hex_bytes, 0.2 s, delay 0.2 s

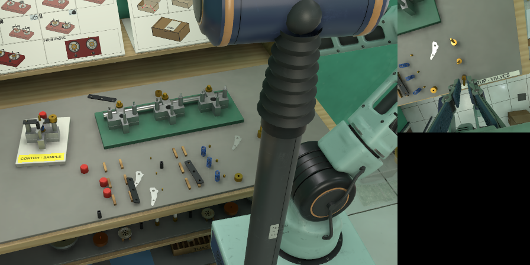R 217 899 979, 0 100 0, 95 0 31, 18. Camera 979, 2 66 75, 100 -2 0

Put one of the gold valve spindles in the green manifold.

800800800800800800DE8
